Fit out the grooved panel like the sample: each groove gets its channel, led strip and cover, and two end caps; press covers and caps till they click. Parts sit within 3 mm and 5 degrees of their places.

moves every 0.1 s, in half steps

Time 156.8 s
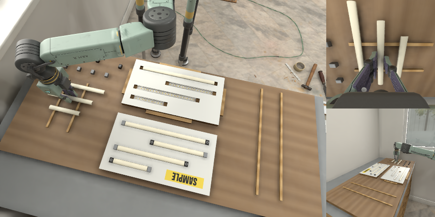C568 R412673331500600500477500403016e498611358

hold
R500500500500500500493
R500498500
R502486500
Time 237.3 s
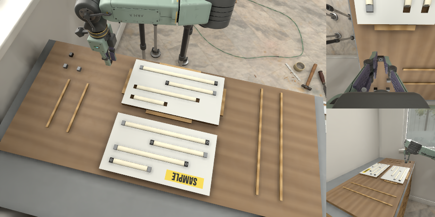C568 R451661365499600500478500403016e539605372

R601500459
R601500459
R599498459
R597500459
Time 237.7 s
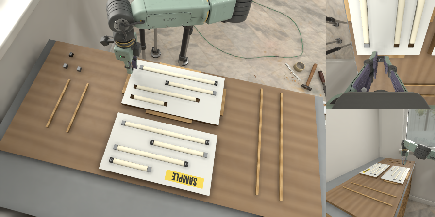C568 R473661356499600500478500403016e557610383

R600500457
R602500457
R601500459
R599500459
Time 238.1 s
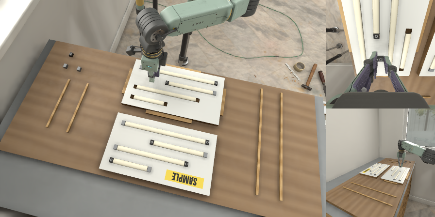C568 R494661347499600500478500403016e568614395

R597500459e529496548
R600500457e523480547
R602498457e519488541
R602498457
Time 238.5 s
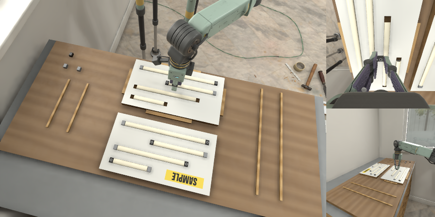C568 R516661338499600500478500403016e573613405

R595502461
R587506464
R574512468
R557518476
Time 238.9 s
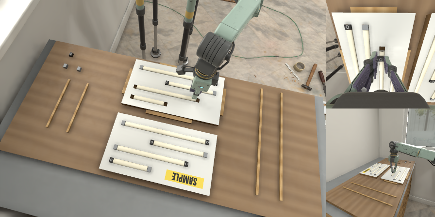C568 R533663331499600500478500403016e576616409

R532520486
R513518493
R502512498
hold
